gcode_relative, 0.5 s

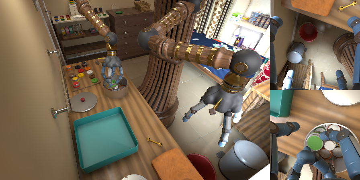R 600 28 148, 24 20 -95, -72 -62 -32, 19, tips 0 -64 179, 29 0 179, 0 -26 113, -30 1 179. L 557 676 283, 0 0 -100, 70 -71 0, 195, tips 0 110 179, 110 0 179, 0 -110 179, -110 0 179. Base. Camera 1065 709 798, -53 -52 -67, -71 71 1

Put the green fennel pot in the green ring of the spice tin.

T1 G91 G1 X-1.8 Y4.9 Z-5.5 A0.3 B0.1 C0.9 S19.1
T2 G91 G1 X0.1 Y-0.5 Z0.3
